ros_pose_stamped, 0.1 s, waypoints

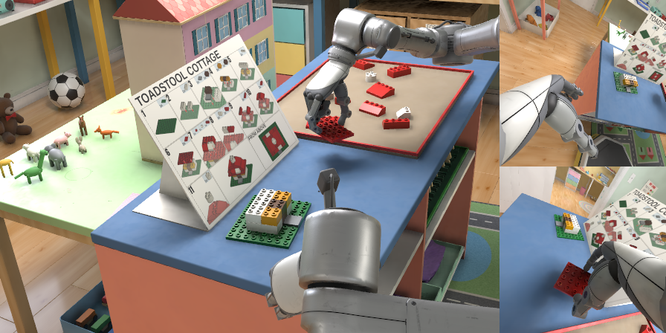R 486 -348 82, -7 9 -99, 87 49 -1, 34, tips 14 15 126, 16 83 125, 7 47 74, -11 45 65. L 603 298 176, -53 -62 -57, -83 25 50, 104, tips 9 10 133, 25 -112 135, 6 -113 135, -11 -113 131. Base. Camera 719 974 716, -3 -88 -48, -100 7 -7
right_pose: {position: {x: 0.4857, y: -0.3476, z: 0.0816}, orientation: {x: -0.504, y: -0.862, z: -0.023, w: 0.052}}
right_gripper: {position: 0.0338}
right_thumb: {thumb_x: 0.0135, thumb_y: 0.0152, thumb_z: 0.1260}
right_index: {index_x: 0.0163, index_y: 0.0835, index_z: 0.1254}
right_middle: {middle_x: 0.0067, middle_y: 0.0470, middle_z: 0.0736}
right_ring: {ring_x: -0.0107, ring_y: 0.0445, ring_z: 0.0652}
left_pose: {position: {x: 0.6034, y: 0.2984, z: 0.1757}, orientation: {x: 0.612, y: -0.642, z: 0.048, w: 0.460}}
left_gripper: {position: 0.1037}
left_thumb: {thumb_x: 0.0088, thumb_y: 0.0099, thumb_z: 0.1331}
left_index: {index_x: 0.0249, index_y: -0.1124, index_z: 0.1348}
left_middle: {middle_x: 0.0065, middle_y: -0.1126, middle_z: 0.1353}
left_ring: {ring_x: -0.0114, ring_y: -0.1131, ring_z: 0.1313}
base: {forward: 0.0000, left: 0.0000, turn_left: 0.000}

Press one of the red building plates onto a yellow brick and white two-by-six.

right_pose: {position: {x: 0.5502, y: -0.2348, z: 0.0814}, orientation: {x: -0.379, y: -0.923, z: -0.027, w: 0.061}}
right_gripper: {position: 0.0183}
right_thumb: {thumb_x: 0.0135, thumb_y: 0.0214, thumb_z: 0.1250}
right_index: {index_x: 0.0171, index_y: 0.0788, index_z: 0.1248}
right_middle: {middle_x: 0.0067, middle_y: 0.0470, middle_z: 0.0742}
right_ring: {ring_x: -0.0106, ring_y: 0.0446, ring_z: 0.0655}
left_pose: {position: {x: 0.6030, y: 0.2983, z: 0.1762}, orientation: {x: 0.611, y: -0.642, z: 0.048, w: 0.461}}
base: {forward: -0.0001, left: 0.0000, turn_left: 0.000}
